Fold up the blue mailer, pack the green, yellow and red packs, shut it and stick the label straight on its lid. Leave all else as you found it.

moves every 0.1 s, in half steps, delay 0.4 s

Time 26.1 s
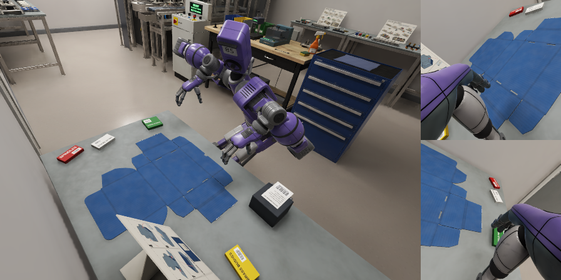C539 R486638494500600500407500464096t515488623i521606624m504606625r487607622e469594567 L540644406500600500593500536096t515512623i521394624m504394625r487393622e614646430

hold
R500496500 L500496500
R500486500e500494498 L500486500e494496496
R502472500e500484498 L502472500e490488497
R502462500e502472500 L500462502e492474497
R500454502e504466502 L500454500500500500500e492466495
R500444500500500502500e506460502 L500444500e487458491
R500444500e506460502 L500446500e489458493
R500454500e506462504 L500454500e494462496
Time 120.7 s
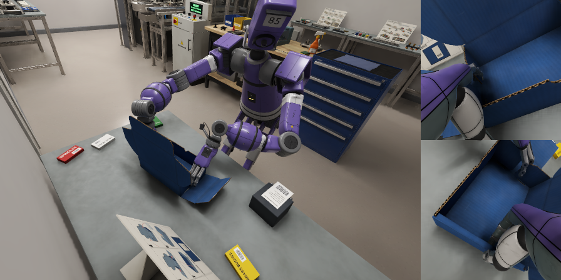C539 R448669430465591522570541441000t515538623i516558623m507544563r490543556e470613499 L506678412499600509549493587096t515537605i520370607m504371608r487369604e593636419

L498454500504500506500m501499499
Li501500500m499499500
L498500498
Lm499499500
hold
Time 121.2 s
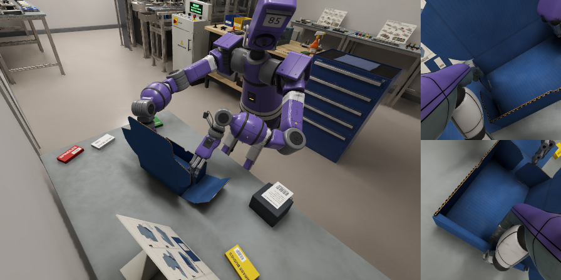C539 R448669430465591522570541441000t515538623i516558623m507544563r490543556e470613499 L507661412503599515556486582096t515536606i520371607m505371609r487369604e593629415

hold
hold
Rt506532484i505475487m500501499 L500500500
hold
L500500500
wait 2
Lt500499501i500501501m500501501
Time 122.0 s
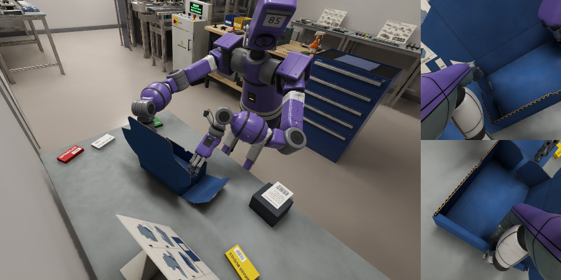C539 R448669430465591522570541441000t515538623i516558623m507545563r490543556e470613499 L507661412503599516556485582096t515536606i521370607m504370608r487369604e593628414

Lt500495505i498506506m499519507r500509505
Lt501488511i496510510m500558501r500543511
Lt500483514i495517513m501578477r501581488
Lt498482511i497516510m502562461r502576465
Lt500487507i498515507m502529468r505544456
hold
Lt501497501m500502494
Lm500501497r500500494
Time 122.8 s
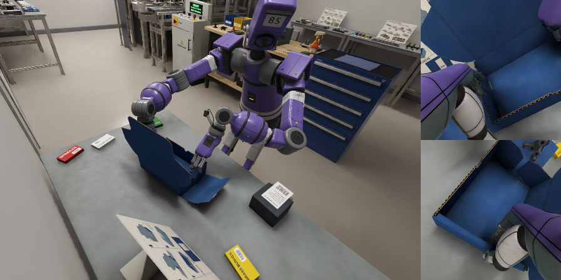C539 R448669430465591522570541441000t515538623i516558623m507545562r490543556e470612499 L507661412503599516556485582096t516526616i517380617m504427609r485416614e593628414

Rt506531484i504476488 Lt500495501i500504501
R496510502496498496500t505526488i503481491 L486494501498512500500t500489502i500513502
R496510504489498487500t505522491i502484494 L468484505496528498500t500484501i500517501
R495508506482498481500t504519492i502488495 L456476508494536496500t500486501i500514501
R495508506480498480500t505517493i502490496 L454474508494536496500t500489500i500512500
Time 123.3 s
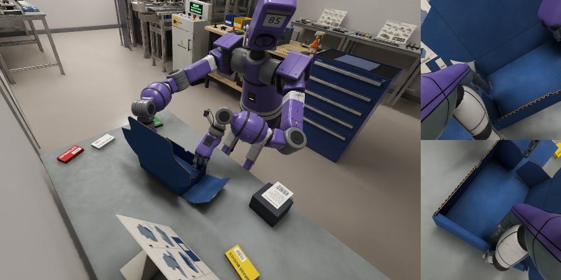C539 R448669430465591522570541441000t515538623i516558623m507545562r490543556e470612499 L507661412503599516556485582072t515512623i515394624m506456575r490460569e593628414

R494510504480498482500t504516494 L456476508494536496500t500489500i500513500
R496508504480498482500t504514495i501490497 L456476508494538496500t500487500i500511500
R496508504480496480500i501491497 L457478512494538498500t500489500i500512500
R496508504480496480500t503513496 L457482516496536498500t500491500i500512500
R496510504480498480500t503512496 L458486521494538498500t500491500i500507500
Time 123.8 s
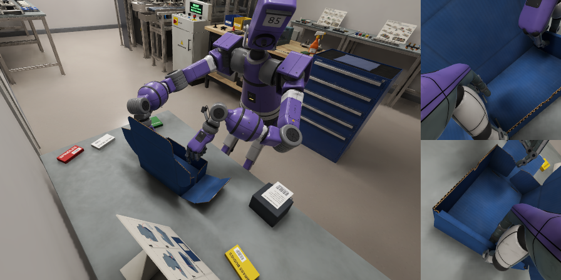C539 R447669430476597510575524438000t516539622i516558623m507545562r490543556e468615504 L499656413508599511573487567044t515494625i515414626m506457575r490460566e586624414

R496510504480498480500t503511496 L458490525494538496500t500490500i500506500
R496510504478498478500i501491497 L460496529494536496500t500498499i500505499
R498510502478498480500 L461500533494536498500t500500499i500501500
R498508502485498485500t503509497 L463502535494538498500t500499500i500501500
L465502537494538496500t500491499i501506499m500500499r500500499
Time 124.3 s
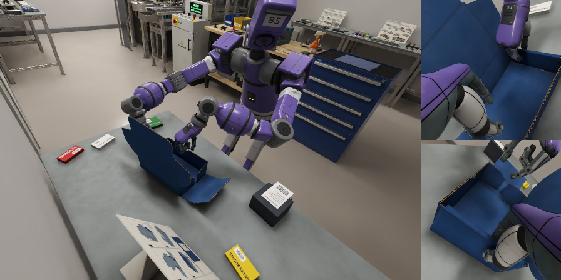C539 R447670430495599491579499438000t516540622i516559623m507545562r490543556e467618508 L488651416513599501592487538019t515478625i515432626m506457574r490460566e576619415

L467504537494536498500t501485497i502514496m500500497r500500497e467486515
L467504539496536498500t500499500i500499500m500499500r499500500
L469504537496536496500m500500501r500500501
L469506537494536496500t499507502
L469506537494538498500i499497501
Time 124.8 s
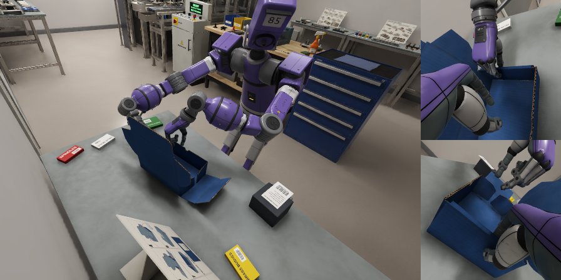C539 R447670430509597477578478442000t516541622i516560624m507545562r490543556e467620508 L478650425515598490599485504011t515472624i516436625m506457574r490460566e566616419

L469506537494538498500
L469506537494538498500
Rt502508498i502489496 L469506537494538498500
L473510536494536496500
L473514534494536496500e466478527
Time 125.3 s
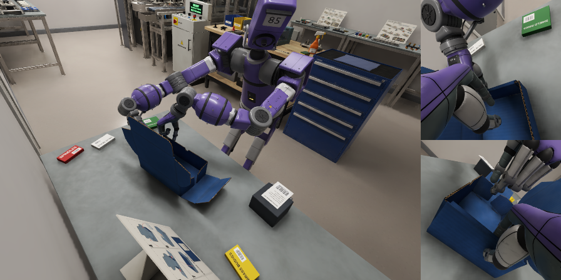C539 R447670430509597477578479442000t516541622i516560624m507545562r490543556e467620508 L469651435513597480594482471010t515471624i516436625m506456574r490460566e556613424

L469524533496526498500e466472527
L464534531498514500500e467476533
L472528522500506500500e476486530
L489514509
hold
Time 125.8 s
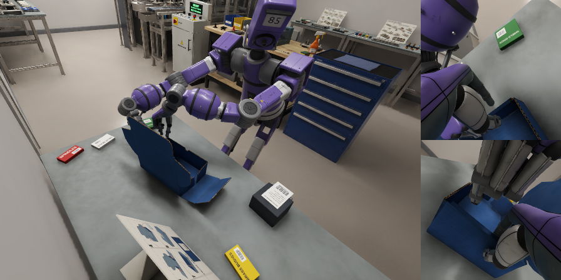C539 R447670430509597477578479442000t516541622i516560624m507545562r490543556e467620508 L460654444507595471578477441010t515471624i515435626m506457574r490460566e546610432

hold
R504512498 L502512496
R506516498t501506498i501491497 L504522494e505502494
Rt501505498i501492497 L504524494e505500494
Rt502509497i502489496m500500501 L502518496e504500496
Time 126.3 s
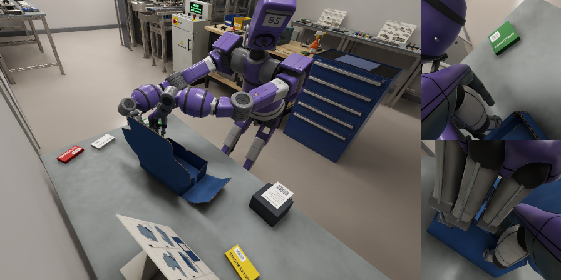C539 R447670430509597477578479442000t516540622i516560624m507545562r490543556e467620508 L455659449505595470573476437010t515471624i515436626m506457574r490460566e541606438

R502512500t504521491i504479491r500500501 L500516498
R500510502t505528486i506473486 L500516498
Ri505472486 L502518498t502497500
R500510502t505528486i505471485r500500499 L502520496t502495500
Rt505527486
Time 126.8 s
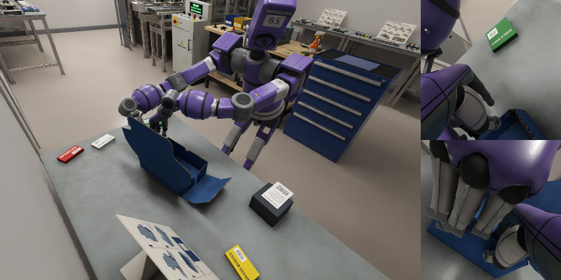C539 R447670430509597477578479441000t516539623i516559623m507545562r490543556e467620508 L456663448505595470574476437012t514473625i515436626m506457574r490460566e541606437

L502520494t503494499
R500510500 Lt504493499
hold
Lt504493499
Lt505493499
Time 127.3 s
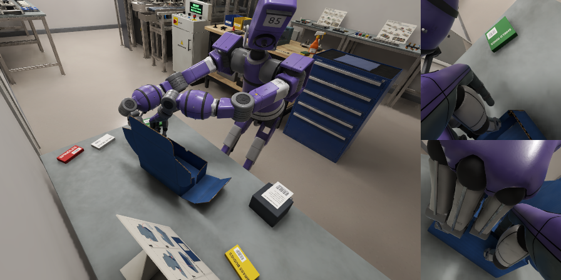C539 R447671431509597477578479441000t515541622i516559624m507545563r490543556e467621508 L456663448505595469574476437013t513474625i515436626m506457574r490460566e541607437

Lt505492499
hold
Rt504520491i504477489 Lt505492499
R504510498t501507497i501492497 L502520496
R506510496t500499500i499500500 L504522496t506491499
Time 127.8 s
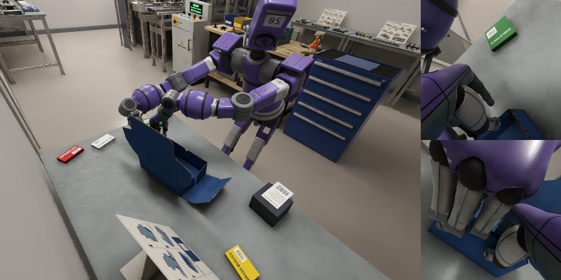C539 R447671431509597477578479441000t515542622i516560624m507545563r490543556e467621508 L456663448505595469574475437012t513473624i515436626m506457574r490460566e541607437

Ri498501500 L504524496
L502526496t506491499
Rt501501500i500501500 L502528496
Rt501498499i500504500 L502530498t506491499
Rt501487501i500509501m500498504r500498504 Lt507491499
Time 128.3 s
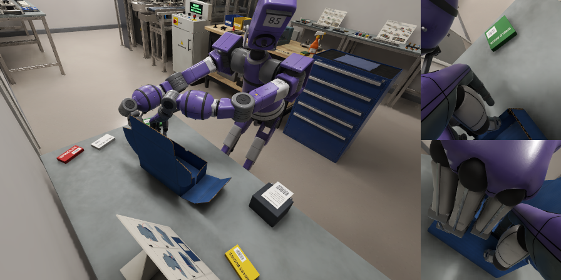C539 R447671430509597477578479441000t515539622i516560624m507545563r490543556e467621508 L456663448505595469574475437011t514472624i515436626m506457574r490460566e542607437

Rt501484501i499508501m500499505r500497506 L502532496
Ri499504501m499499510r500498508 Lt508491499
R498506498t500495501m499500509
Rt500500501i500500501m499500509r500500504
Rm500501509 Lt509490499
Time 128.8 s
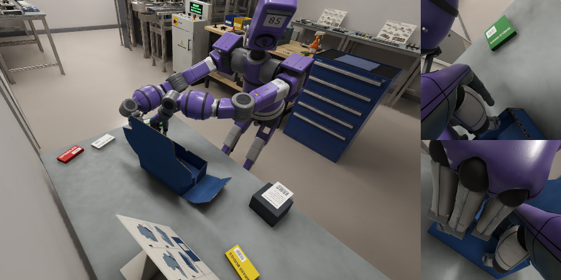C539 R448671430509597477578479442010t515531623i516567624m507544564r490541558e467621508 L456663448505595468574475437011t513472624i515436626m506457574r490460566e542607437

Rm500501509 L502528496
R500508496m500502510 L500514496
R500506496m499503509 L500496498504500502500t510490499
R500500496m499504509 L504482496509498507500e520490472
R502490498504500502500 L512470495513496513500
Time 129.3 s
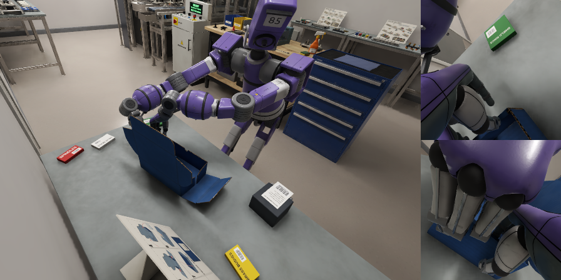C539 R448670431509597476578478442018t515523624i515570626m506542572r490540565e467621508 L456663448505595468574475437011t513472624i515436626m506457574r490460566e542607437

R506468498508500505500m500503506 L515464489515494517500t500498499
R502446498513502511500m500500498 L521464484515494515500t494506501
R493444509515502515500m501499493e481470516 L541468465513492513500t493513501i500495500
R486456519513502513500 L566476443509488511500
R484478519509502507500m500499495 L579478429507486511500t497508500
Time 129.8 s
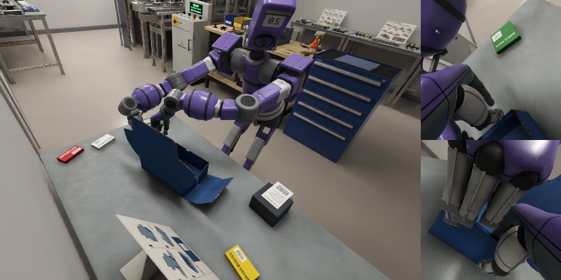C539 R448668430508597478578480441019t515523625i515570626m506545582r490540565e467621509 L457659447500597474576483438002t523463624i515436626m506457574r490460566e545605431

R487496513m500499498 L581476429507488509500e602500442
R493504507 L577478430509488509500e600498452
L577480430509488509500e599500462
L577486430509488509500e598504472
L576490428507488509500
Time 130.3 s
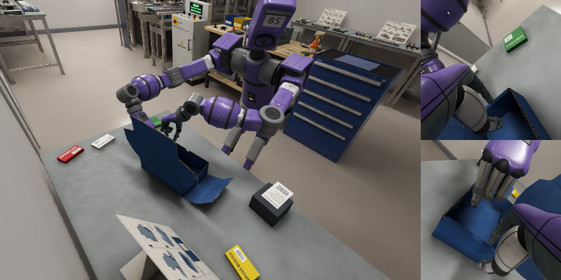C539 R445658434498599488579494439018t515523625i515569626m506544575r490540565e463615513 L472651434490598482583499445017t516475625i515431626m506457574r490460566e565607416

L576498426507488509500
L576504426507488509500
L576504426507488509500
L576504426507488509500
L574504426507488509500e577496508
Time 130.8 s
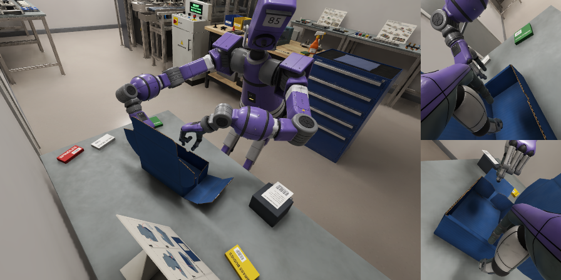C539 R444658434498599488579494439018t515523625i515569626m506544574r490540565e462615513 L493646416482597487588511455018t515476624i515431626m506457574r490460566e593607407

L574506426509488509500
L576506424509486509500
L574506426507488509500
L576504424507488511500
L572510428507488511500
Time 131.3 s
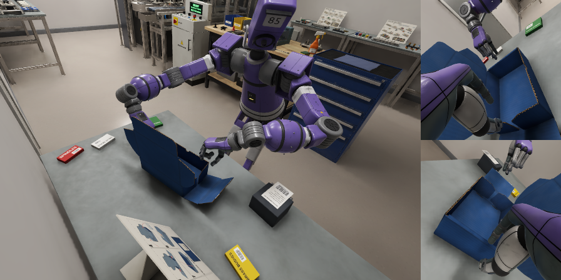C539 R444658434498599488579494439018t515523625i515569626m506544574r490540565e463615513 L514647396473596490591522466018t515476624i515431626m506457574r490460566e617609407

L557534433507488509500e525508512
L535562441507488509500
L511582459507488509500
L494582476505488508500
L491552489502492504500
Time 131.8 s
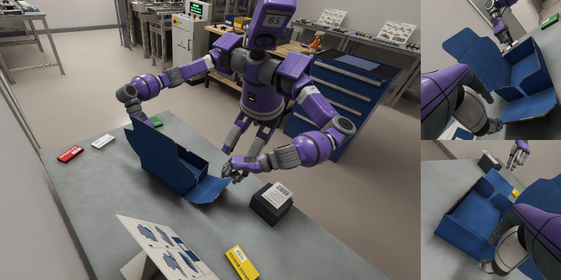C539 R444658434498599488579494439018t515523625i515569626m506544574r490540565e463615513 L534649377464593493592534478018t515476624i515431626m506457574r490460566e632610412

hold
hold
L500500502
hold
hold
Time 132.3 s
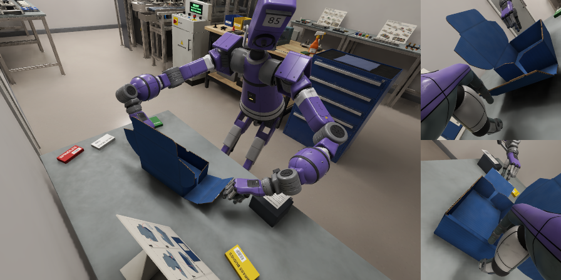C539 R444658434498599488579494439018t515523625i515569626m506544574r490540565e463615513 L535665368459591494591540488018t515476624i515431626m506457574r490460566e630618414

hold
L500500502
hold
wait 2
R504504498500498502500
R505510494502496502500 L500502500500502500500
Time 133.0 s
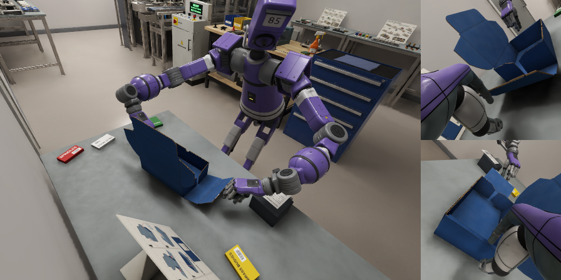C539 R444658434498599488579494439018t515523625i515569626m506544574r490540565e463615513 L535665369459591494591540488018t515476624i515431626m506457574r490460566e630618414

R504518496 L500516500498512498500
R500524498500498500500 L500530498498524498500
R500530500 L500536500498530498500
R500536500i500501500 L498536502498528496500
R498538502i500503500 L487534507500516496500
R496538502i499505501 L473528514500506498500
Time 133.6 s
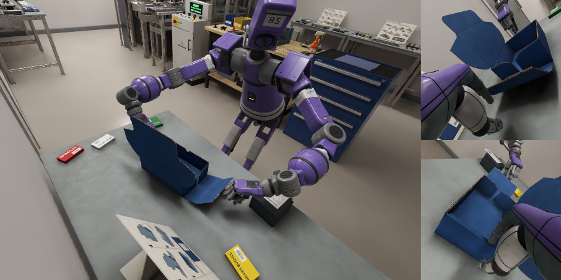C539 R445661433498599489580495440018t515523625i515569626m506544574r490540565e463615511 L535668369459591496590539482018t515476624i515431626m506457574r490460566e628619414

L456500528e496498496
Ri499506502 L441466541e501484492
Ri499507503 L433444544500506500500e491480489
Ri499508503 L433440542500512500500e475482488
Ri499508503 L439450537500516500500e465486489
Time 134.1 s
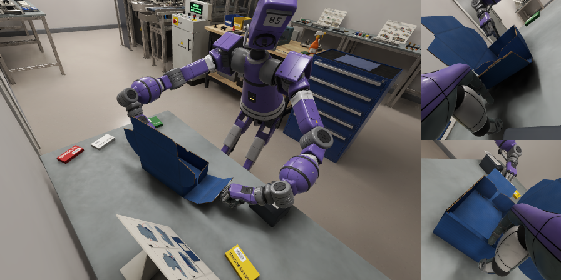C539 R446661433499599486580492441017t515523625i516566624m506544574r490540565e464616511 L532676372460592502586538467018t515476624i515431626m506457574r490460566e617624413

Ri499509503 L448464528500518502500i500499500e459490491
Ri499509502 L452478526502518502500
L448484526502518502500i499498500
Ri499510502 L448492526500518500500
Ri499510502 L450500526500516500500i499497500
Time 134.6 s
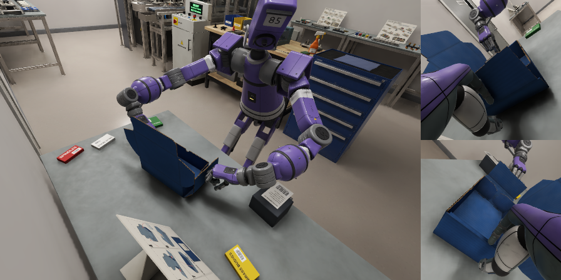C539 R446661433500599486580492441017t515523625i515567625m506544574r490540565e464616511 L516662383461592504583538459017t515476624i515431626m506457574r490460566e613620410

Ri499511502 L459514519500514500500i499496500
L473526512500512500500
Ri499511502 L482528505500506498500
Ri499512502 L486528505498502496500i499493501
L486524505495500492500i500493502
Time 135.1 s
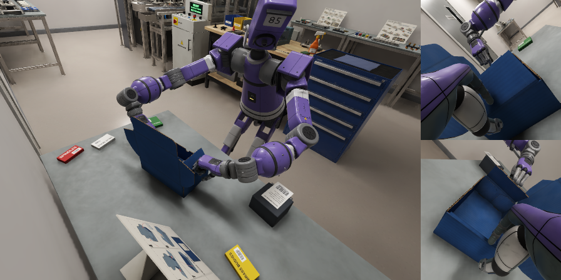C539 R445661433500599486580492441018t515523625i515568625m506544574r490540565e464616511 L504659391461591512575539446017t515476624i515433625m506457574r490460566e600620410

Ri499512502 L486522505493498491500i500495501
Ri499513502 L486520505493498489500
L486522505491498487500t500497500i501500500
L488520503491498487500t500495500
L492522501491496485500t500495500i500501500e494484495
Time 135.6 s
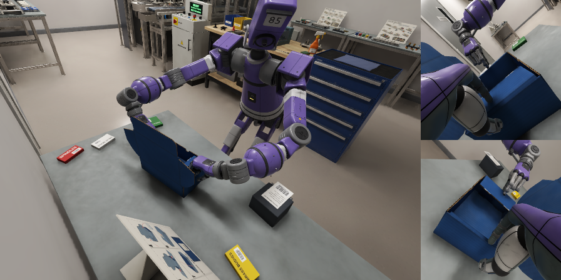C539 R445661433500599486580492441018t515523625i515568625m506544574r490540565e464616511 L500663393464592511573536442020t515476624i514427626m506457574r490460566e593621411

Ri499513502 L496520498491496485500t500497499i500504499
L498516498489498485500t501493498i501509498m500500498r500500498
Ri499514502 L498512496489498485500i501508499m500500497r500500497
L500508494491498487500m500500497
L500510494493498489500m500500497r500500497
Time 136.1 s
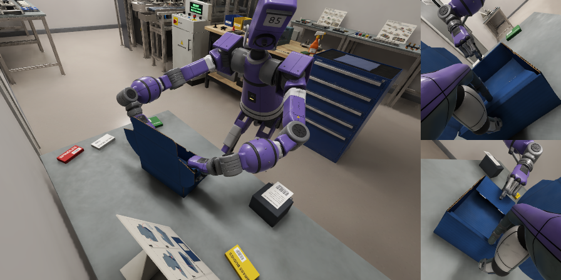C539 R445661433500599486580492441018t515523625i515569625m506544574r490540565e464616511 L498667395474597503578523442018t515474625i515426626m506457574r490460566e591619410

Ri498514501 L500512494495498490500m500500497r500499498
L500516496t501495499r500499498
L500522496t501494499i500506499m500500498
L500520496t501493499i500507499r500500498
Lt502492499i501507499m500499498
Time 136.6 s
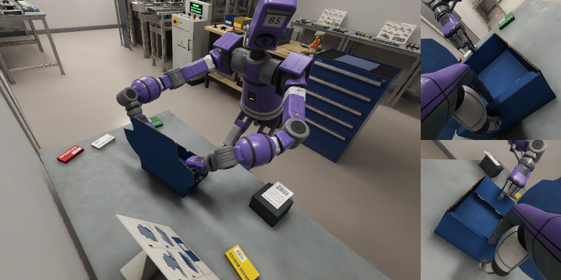C539 R445661433500599486580492441018t515523625i515569626m506544574r490540565e464616511 L499668394485599495581509442014t515472624i515429625m506456570r490460562e589615409

Lt501491498i501507499m500499498r500499498
Lt501490498i501509498m500499498r500499498
Lt501489497i501510497m500500498r500499498
L496506498500500500500t501489497i501511497m500500498r500499498
Ri499515502 L496506498t502489497m500500498
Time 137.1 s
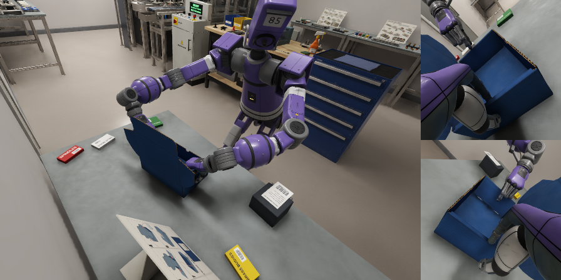C539 R445661433500599486580492441018t515523625i515569625m506544574r490540565e464616511 L499670394487599494581507442009t515468623i515433625m506456567r490459560e588615410

Lt502489497
Li502508498r500500499
Li501507498
hold
L494504496499500490500t500495499i500503499
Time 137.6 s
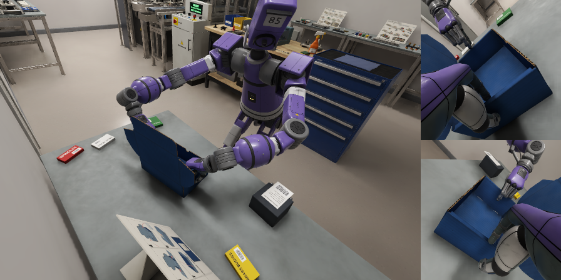C539 R445661433500599486580492441018t515523625i515569625m506544574r490540565e464616511 L499671394487599494581507442006t515467623i515437624m507456564r490457557e589615409

L487504493498498476500t500501500i500500499r500500501
L484502495493498468500i500499500
Ri499514501 L486498497487498469500t499502500i500499500
L490498499482496471500t499500500i500498501
L490498501480496472500
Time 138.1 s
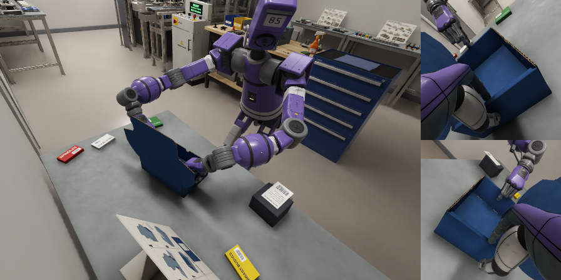C539 R445661433500599486580492441019t515523625i515570626m506544574r490540565e464616511 L499671394492599493581502442006t516467623i515436624m507456563r490457556e587615410

Ri499512501 L490498501480498472500t500498499i500499500
L490500501480498472500i500499500
L492502501484500479500
Ri499512501 L494502498493500491500t500496499
Ri499511501
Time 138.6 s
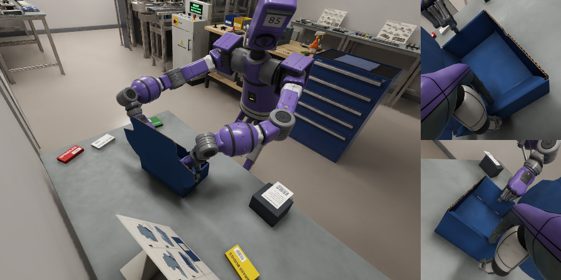C539 R445661433500599486580492441019t515523625i515571626m506544574r490540565e464616511 L498669394520596480579472446013t515472624i515433624m506456563r490457557e574608412

Lt500498499i500496501m500501503r500501502
Ri499511501 Lt501486497i501511498m500501509r500503508
Lt502473491i503525492m500501506r500502505
Lt504464485i505534485m500499500r499500500
Lt504465484i505526488m500500497r500500497
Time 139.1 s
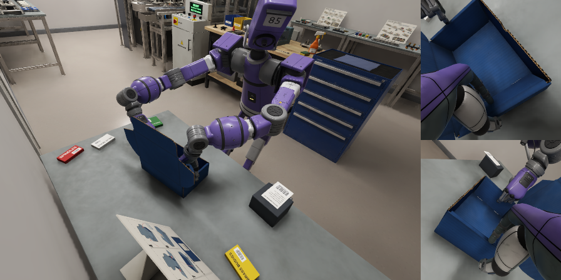C539 R445661433500599486580492441019t515523625i515571625m506544574r490540565e464616511 L497669394531591472576458450014t515473624i515432624m506456563r490457557e567605414

Ri500511501 Lt504464483i505527487m500500497r500500497
L496504500i504526488m500500497r500499497
L498504498m500500497r500499497e496492500
Ri499510502 Lt503465484
L498506498m500499498r500499498
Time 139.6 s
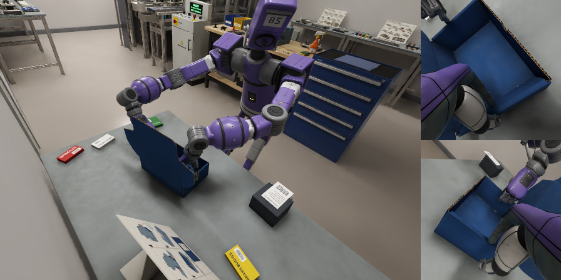C539 R445661433500599486580492441019t515523625i515571625m506544574r490540565e464616511 L498669393531591472576459450007t516470624i516440623m507456567r490459560e567605414

L500506498
hold
Ri500509502 L500506498
hold
L500506496
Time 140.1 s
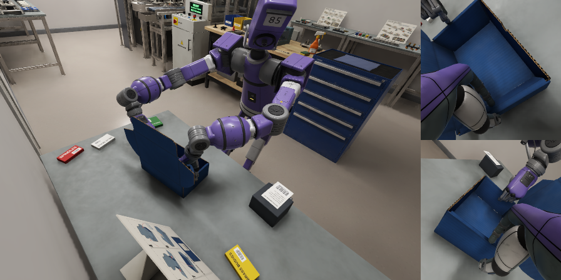C539 R445661433500599486580492441019t515523625i515571625m506544574r490540565e464616511 L498668393530591473576460449007t516469624i517439624m507456564r490458556e568604414

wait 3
Ri500508502 L498506494500502496500t502475490i503520492
L495506492500502498500t501492498i501506498
L496508494500502502500t500501500i500499500
Ri500507502 L494514496502500504500t499501500
L494518496502500502500t499501499i499497500
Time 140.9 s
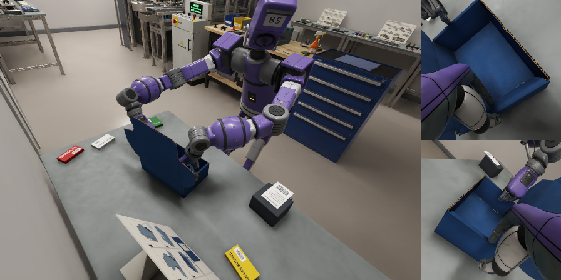C539 R445661433500599486580492441019t515523625i515571625m506544574r490540565e464616511 L498668393530592473576460449006t516468624i517439624m507455563r490457556e568604414

L496520496t499493499i499499501m500501511r500502510
L498518498498500496500t501478494i501514496m500501509r500502508
L498512498495500492500t503466487i504527489m500500504r500501503
L498510496t505463483i506531485m500500497r500500497
L500512496t504463484
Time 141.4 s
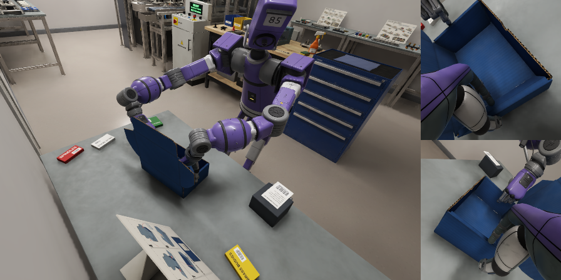C539 R445661433500599485580491441019t515523625i515570626m506544574r490540565e464616511 L497670393527593474577463448012t516473624i516437624m507455563r490457556e568605414

L502510496m500500497r500499497
Ri500507501 L502510496m500500497r500499497
L498508498t504468485i505523488m500500497
R498538502 L498508498i504520490m500500497r500499498
hold
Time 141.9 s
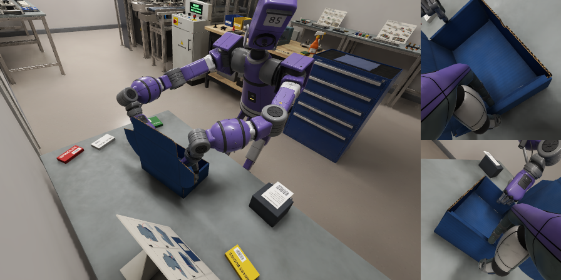C539 R445661433500599485580492441019t515523625i515570626m506544574r490540565e464616511 L498671392529592473576461449004t516468623i516441623m507457568r490459560e568605414

L498506498
Lm500499499r500499499
Ri500506501 L498506498
hold
hold
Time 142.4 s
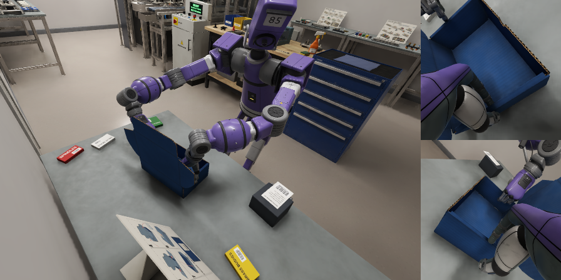C539 R445661433500599485580492441019t515523625i515570626m506544574r490540565e464616511 L498671392529592473576461448000t516464623i517445622m507456564r490458557e568605414

hold
R498504502i500506501 L498504498507502509500t503475489i503516493
R504476500t500503500i500499500 L500504496514502521500t503479491i502513494
R539460489505500508500t499505500i500492499 L504502496516502527500t503481493i502510496
R573462482505498512500t500502500i501493499 L508504495516504527500t502484495i502508497
R589472479505498514500t500507498i501490498m500500499r500501499e497508514 L506504496516504529500t502487495
R590476475505498512500t500501500i500498500m499500500r500500501e500502500 L506506498516502529500t502489496
R588484473505498510500t500506499i500493499m500500499r500500499e507502487 L506506498516502529500t501488497i501512496
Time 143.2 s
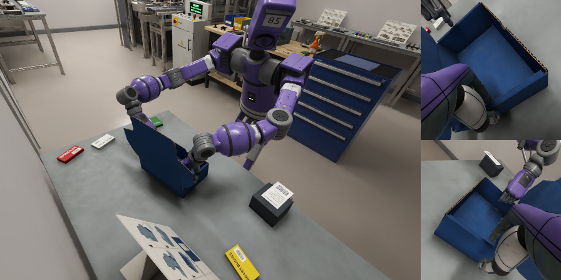C539 R446658433498599488580494440018t515525625i515573626m506544574r490540565e463616511 L498671391519596479579472445000t516464622i517444622m507455563r490457556e572607412

R590490467503496510500t500498501i499501501m500500501r500500501e514502473 L506506496519504531500t501489497
R587496461503496510500t500503499i500496499m500500501e519500462 L506506496519504531500t502490497
R587504457505496510500t500498501i500503501 L506506496516502529500t502490497i502514495
R583508457505498510500i500502500 L504506496509502517500
R587508457503498510500 Lt502491498
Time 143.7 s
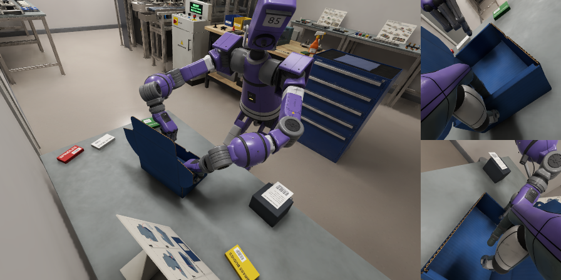C539 R469651427487599492581506442007t515531624i516562625m506543573r490540565e463617513 L498670391492599493581502441000t516461622i517442624m507455563r490457556e584613410

R585506457503498512500 Lt502492498
R583508455503496512500
R583514455503496510500
R579522456503498510500
R561530463
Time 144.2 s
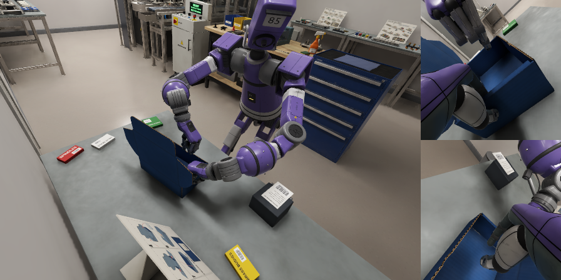C539 R493652416477597495581517444010t515529625i516564625m506544575r490540566e471617501 L499671391476597502577521440000t516460622i516441624m507455563r490457556e588619411

R544536470
R523526482
hold
hold
hold
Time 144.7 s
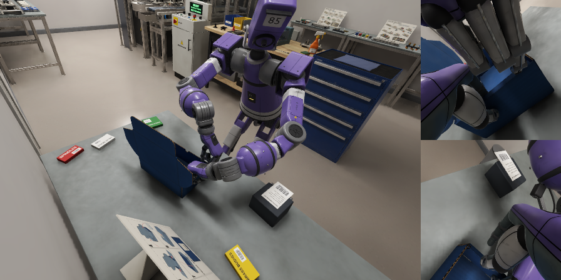C539 R512657405469595497581525447010t515529625i516564625m506544575r490540566e484616487 L499671391476597502578521440000t516460623i516441624m507455563r490457556e588619411

R496512500 L498506500t501496499i501508497
R494522502 L498508502t500499500i500500501
R494524502 L498508502t500501500i500499500
R498518500 Lt500499500i500502500m499501511r500503510
R498516500t500501499 Lt502484494i503517493m499501509r500503508
